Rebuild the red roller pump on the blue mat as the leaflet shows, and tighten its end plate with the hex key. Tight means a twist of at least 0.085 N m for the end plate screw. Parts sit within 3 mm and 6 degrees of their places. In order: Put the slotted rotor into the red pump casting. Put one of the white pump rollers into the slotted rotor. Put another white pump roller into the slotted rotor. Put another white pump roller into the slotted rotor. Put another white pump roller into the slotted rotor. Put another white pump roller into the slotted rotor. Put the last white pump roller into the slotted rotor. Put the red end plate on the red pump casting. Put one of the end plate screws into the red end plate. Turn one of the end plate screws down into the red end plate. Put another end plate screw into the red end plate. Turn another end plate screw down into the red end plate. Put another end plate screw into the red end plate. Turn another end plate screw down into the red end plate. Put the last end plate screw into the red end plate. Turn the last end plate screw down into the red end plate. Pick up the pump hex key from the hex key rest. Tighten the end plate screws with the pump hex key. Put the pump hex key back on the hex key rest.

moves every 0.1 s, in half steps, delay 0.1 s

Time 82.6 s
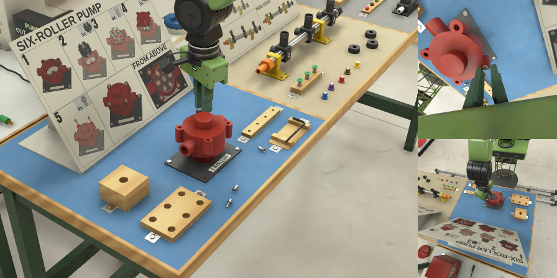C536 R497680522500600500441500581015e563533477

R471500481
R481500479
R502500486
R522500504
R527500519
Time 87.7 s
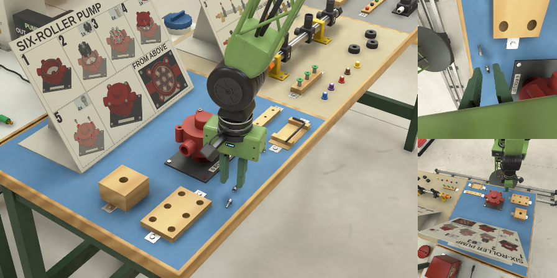C536 R512695477500600500408500539023e560528456

R502512500500492500496
R504524499500484500494
R504530499500484500500
R504524499500488500500
R502520500500492500500
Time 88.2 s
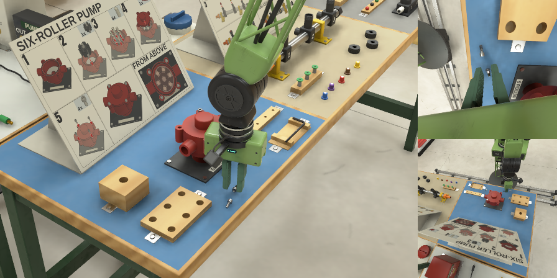C536 R512699477500600500405500531017e557531458

R500518500
R500512500
hold
hold
R500502500500500500492
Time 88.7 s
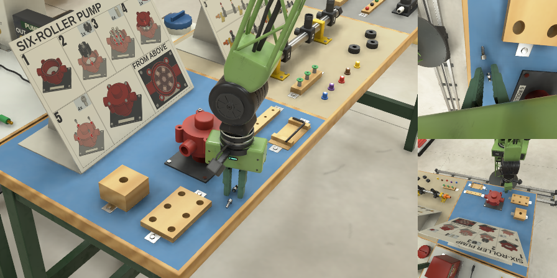C536 R513702477500600500404500528017e554533459

R500502500500500500492
R500500500500500500493
hold
hold
hold
